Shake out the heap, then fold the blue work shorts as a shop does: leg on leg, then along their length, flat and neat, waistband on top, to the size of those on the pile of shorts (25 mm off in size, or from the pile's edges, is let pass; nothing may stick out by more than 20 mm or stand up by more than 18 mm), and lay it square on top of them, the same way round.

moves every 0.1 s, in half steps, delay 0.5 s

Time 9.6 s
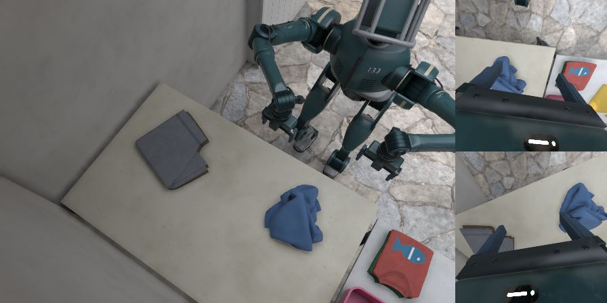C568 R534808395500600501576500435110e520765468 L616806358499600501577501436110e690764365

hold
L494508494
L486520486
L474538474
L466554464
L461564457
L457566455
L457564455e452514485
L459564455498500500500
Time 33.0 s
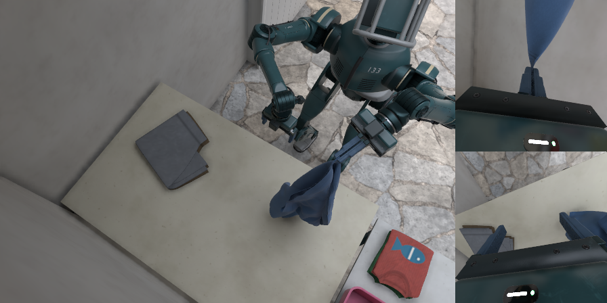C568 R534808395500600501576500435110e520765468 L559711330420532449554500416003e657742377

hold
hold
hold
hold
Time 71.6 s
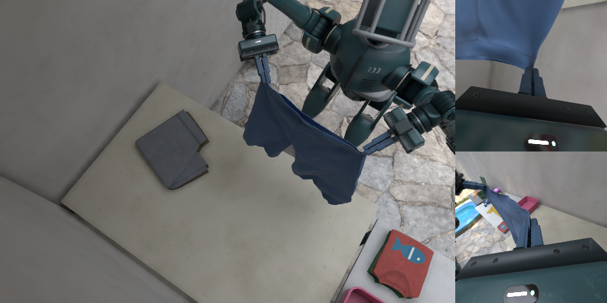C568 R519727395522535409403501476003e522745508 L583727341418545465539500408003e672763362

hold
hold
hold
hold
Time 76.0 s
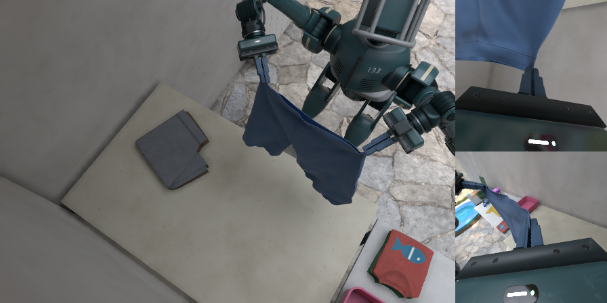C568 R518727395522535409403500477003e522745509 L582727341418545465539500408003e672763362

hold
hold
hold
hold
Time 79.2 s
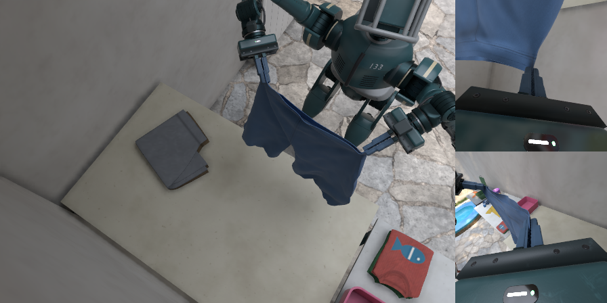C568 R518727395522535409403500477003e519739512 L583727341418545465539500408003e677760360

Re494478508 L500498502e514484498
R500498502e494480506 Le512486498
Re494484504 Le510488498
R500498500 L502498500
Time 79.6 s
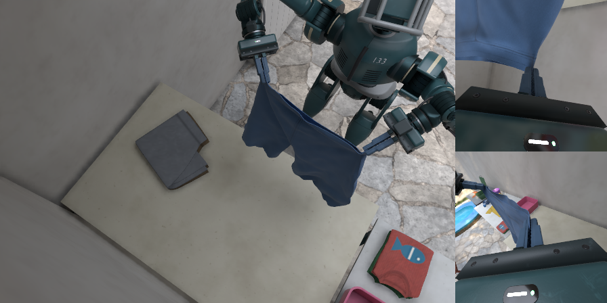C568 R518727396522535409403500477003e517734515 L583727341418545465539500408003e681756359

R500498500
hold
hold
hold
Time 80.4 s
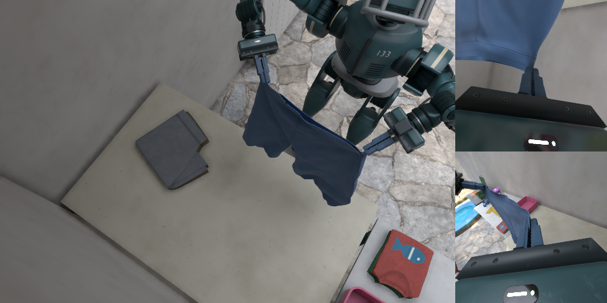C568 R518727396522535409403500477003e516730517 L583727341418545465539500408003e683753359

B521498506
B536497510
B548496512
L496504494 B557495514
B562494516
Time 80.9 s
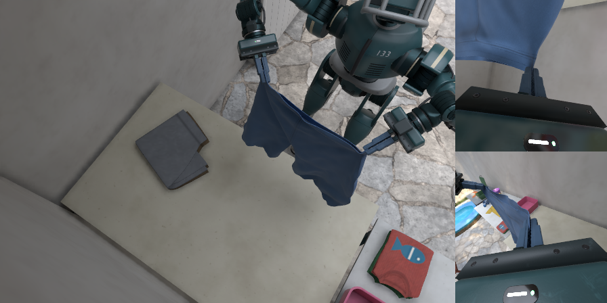C568 R518727395522535409403500477003e515730516 L583727341418545465539500408003e683753358

B564494517
B560495516
B555495514
B546496512
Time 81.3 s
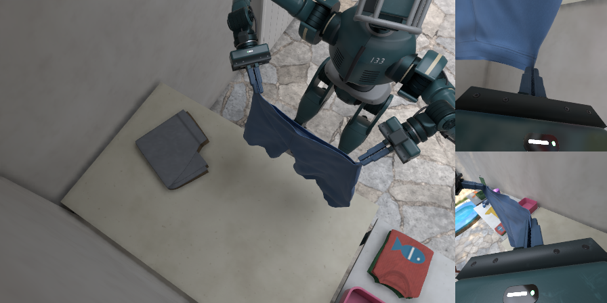C568 R509727381524535410403500474003e501730499 L575727329419545462542500409003e674753347

B534497509
B520498506
hold
hold
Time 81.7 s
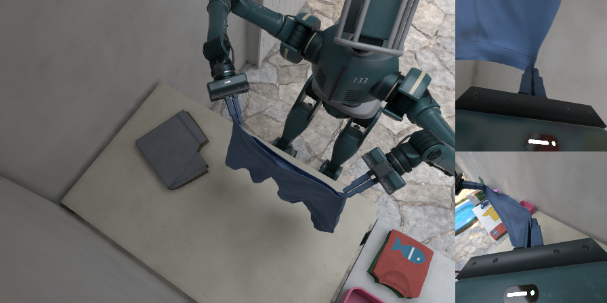C568 R495727356529535411405500470003e482730474 L564727307421545459546500411003e662753331

hold
hold
hold
hold
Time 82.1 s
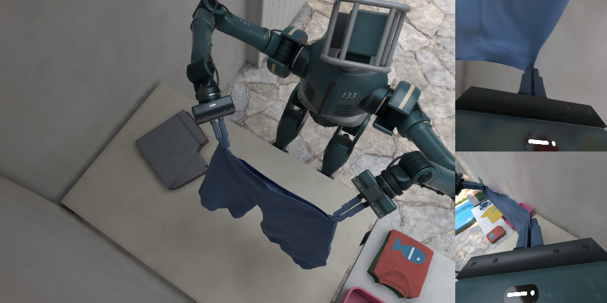C568 R489727344531535412406500467003e475730465 L558727296422545457548500412003e657753324

hold
hold
R500500500
hold
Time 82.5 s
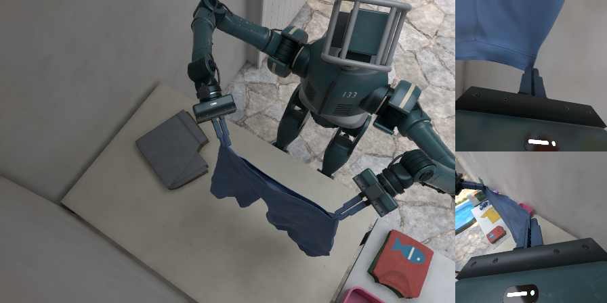C568 R490727345530535412405500467003e475730465 L559727297422545457548500412003e658753325

hold
hold
hold
hold
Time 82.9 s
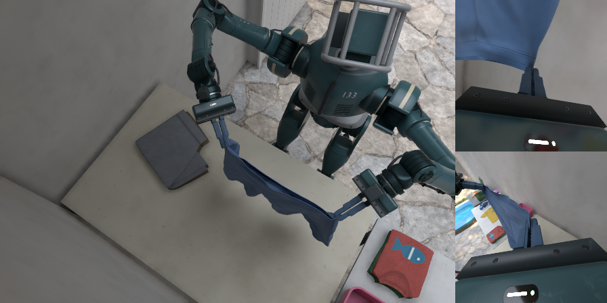C568 R490727345530535412405500467003e475730465 L559727297422545457548500412003e658753325

hold
hold
hold
hold
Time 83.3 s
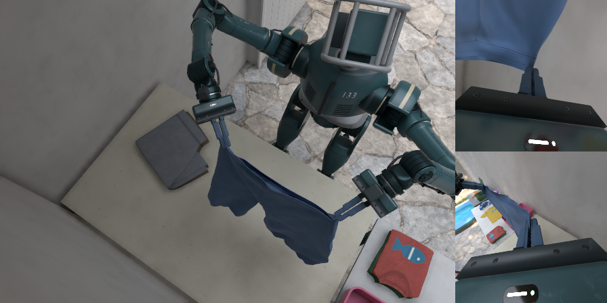C568 R490727345530535411405500467003e475730465 L559727297422545457548500412003e658753325

hold
hold
hold
hold
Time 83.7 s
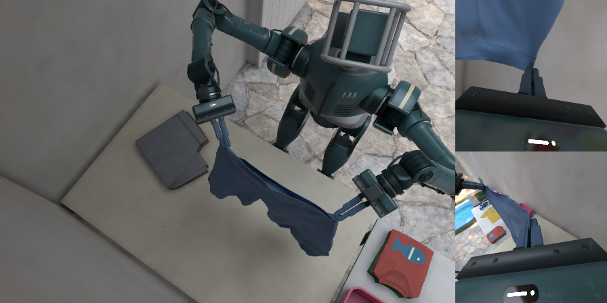C568 R490727345530535412405500467003e475730465 L559727297422545457548500412003e658753325

hold
hold
hold
hold
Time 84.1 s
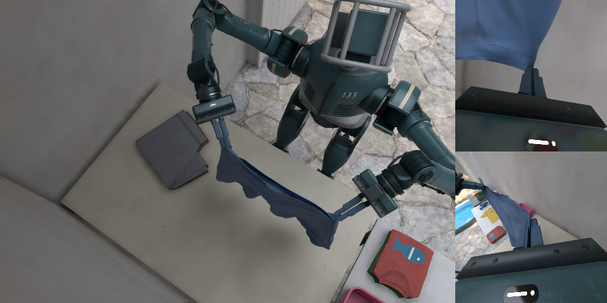C568 R490727345530535412405500467003e475730465 L559727297422545457548500412003e658753325

hold
hold
hold
hold
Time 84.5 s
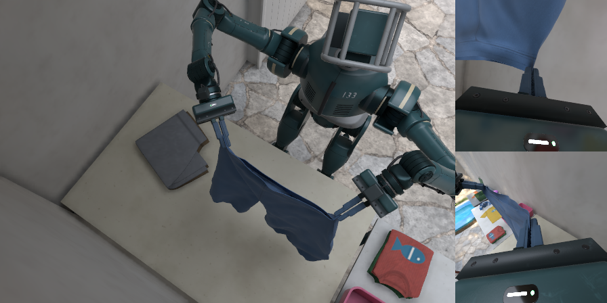C568 R490727345530535411405500467003e475730465 L559727297422545457548500412003e658753325

hold
hold
hold
hold
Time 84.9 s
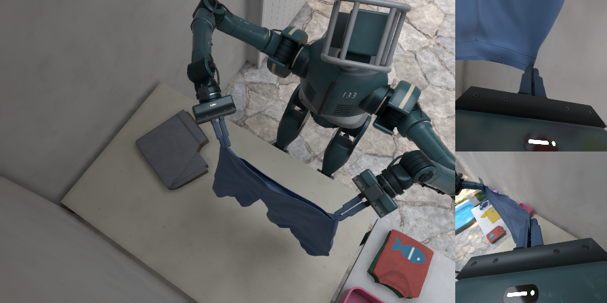C568 R490727345530535412405500467003e475730465 L559727297422545457548500412003e658753325

hold
hold
hold
hold
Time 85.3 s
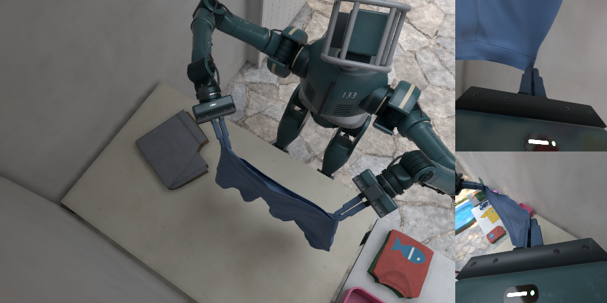C568 R490727345530535412405500467003e475730465 L559727297422545457548500412003e658753325

hold
hold
hold
hold
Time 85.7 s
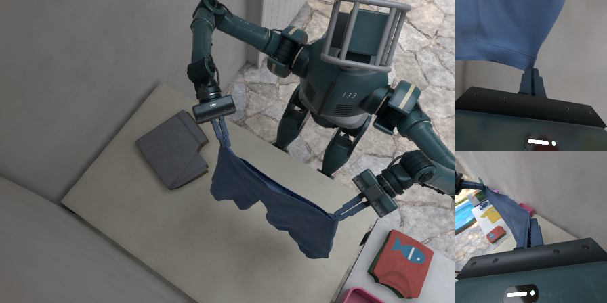C568 R490727345530535412405500467003e475730465 L559727297422545457548500412003e658753325

hold
hold
hold
hold
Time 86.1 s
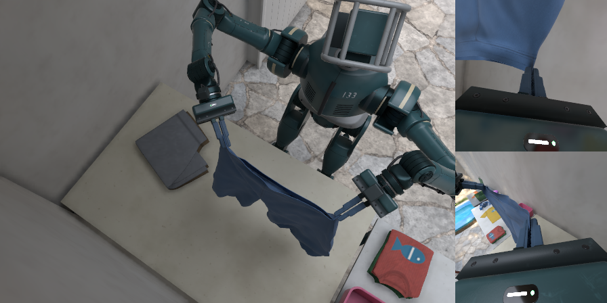C568 R490727345530535412405500467003e475730465 L559727297422545457548500412003e658753325

hold
R498500498 L500500498
R496502496498502500500 L496502496
R492504490498504500500 L492504492498498502500
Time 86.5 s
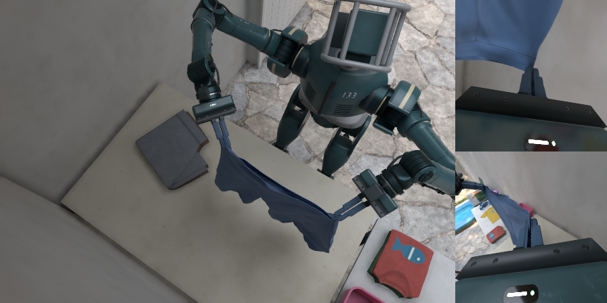C568 R490727345530535412405500467003e475730465 L559727297422545457548500412003e658753325

R486506484498506500500 L486506484498496502500
R480508476498506500500 L480508476498496504500
R472512466496510500500 L472512466496496504500
R465516456496512500500 L465516460496494506500
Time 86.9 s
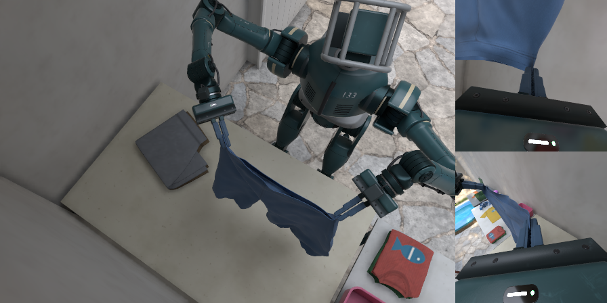C568 R489727344530535411405500468003e475730465 L559727297422545457548500412003e657753324

R457520447494516500500 L457520449494492508500
R451522439492518500500 L451524441494490508500
R445524431492520500500 L445526435492490508500
R439526425492522500500 L441526429492490510500
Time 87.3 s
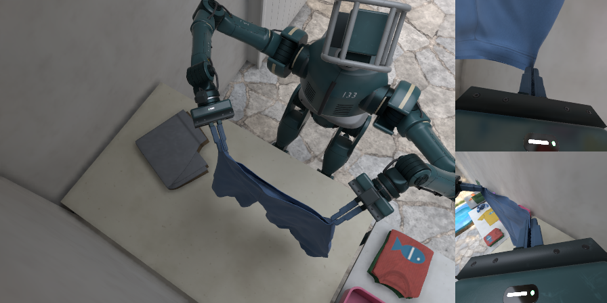C568 R486728340527534410404500471003e475730462 L555728293422543455550500414003e655754323

R437528421490524500500 L437528425492490512500
R437528421490524500500 L437528423492488512500
R435528423490522500500 L437528425492488512500
R435526425490522500500 L437528427492488510500
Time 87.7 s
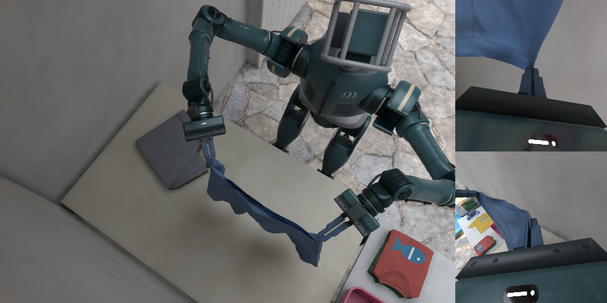C568 R476733327515529406401499484003e475731452 L544733280423536448556499417003e647756321

R441524431490522500500 L443524433492490510500
R449522435492520500500 L449522439492490510500
R455518445494518500500 L457518445492492508500
R461516453494516500500 L463516454494492506500
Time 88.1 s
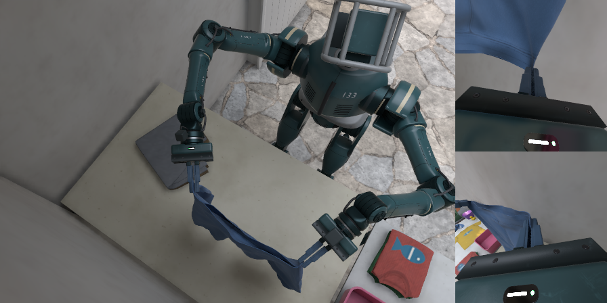C568 R464739312501524403400498498003e476734437 L533739266425529441561499421003e635760319

R468510464494512500500 L470512466496494506500
R476508472496510500500 L476508474496496506500
R482506482 L484504482498496504500
R490504488498504500500 L490502488
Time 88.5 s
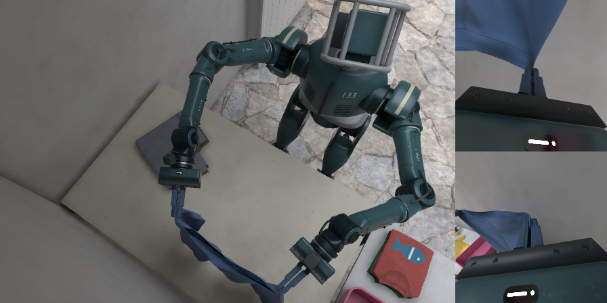C568 R452744298488519403401499512003e480741422 L521744252427520435567499426003e621762320

R494500494 L496500494
R496498498
hold
hold
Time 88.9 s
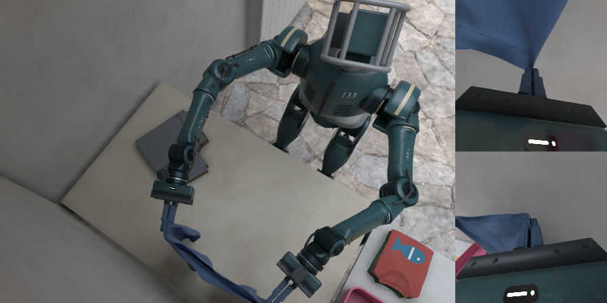C568 R446747290480516403402500520003e484746413 L515747245429516432569500428003e613763322

hold
hold
hold
R502496502
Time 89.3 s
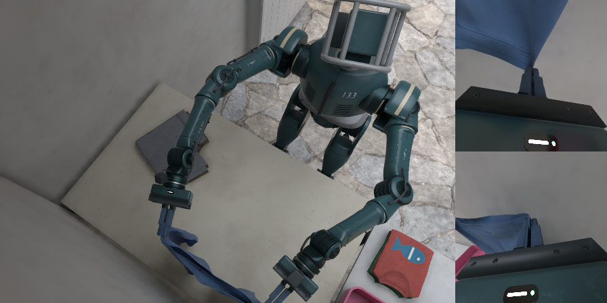C568 R445747289479515403402500521003e485748411 L514747244429516431570500429003e611763322

hold
R500498502
hold
hold
